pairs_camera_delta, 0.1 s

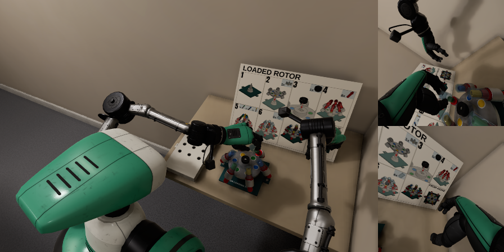R 401 72 766, 13 67 73, 76 -54 36, 59, tips 15 10 124, 24 83 126, 6 84 125, -10 40 66, -21 39 59. L 218 74 842, 54 37 76, -84 31 44, 16, tips 15 -30 124, 24 -62 125, 6 -61 125, -10 -43 56, -22 -42 51. Base. Camera 806, -12 -67 -73

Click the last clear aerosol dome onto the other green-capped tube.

R: position x=+0 y=+0 z=+0 grip=+1 thumb thumb_x=+0 thumb_y=+0 thumb_z=+0 index index_x=+0 index_y=+0 index_z=+0 middle middle_x=+0 middle_y=+0 middle_z=+0 ring ring_x=+0 ring_y=+0 ring_z=+0 little little_x=+0 little_y=+0 little_z=+0 | L: position x=+2 y=+0 z=+4 rotation rx=+2.0 ry=-1.8 rz=-0.5 grip=-15 thumb thumb_x=+1 thumb_y=-14 thumb_z=-4 index index_x=-1 index_y=+7 index_z=-2 middle middle_x=+1 middle_y=+7 middle_z=-3 ring ring_x=+0 ring_y=+0 ring_z=+0 little little_x=+0 little_y=+0 little_z=+0 | base forward=+0 left=+0 turn_left=+0.0
